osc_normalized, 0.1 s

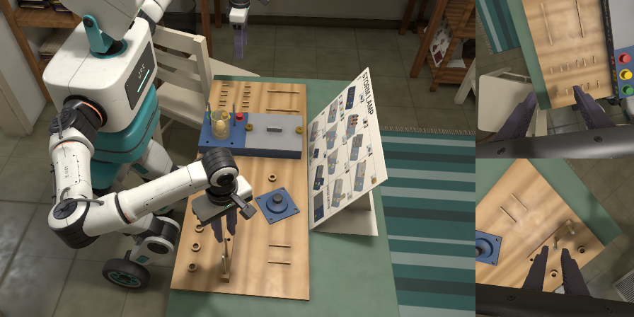R 462 -374 156, 0 0 -100, -72 -69 0, 24. L 371 330 188, 0 0 -100, 0 -100 0, 71. Base. Camera 604 -866 1049, -13 63 -77, 98 19 -2

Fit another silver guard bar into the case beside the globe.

[0.002, -0.004, 0.000, 0.000, 0.000, 0.000, 0.62, 0.000, 0.000, 0.000, 0.000, 0.000, 0.000, -0.10, 0.000, 0.000, 0.000]
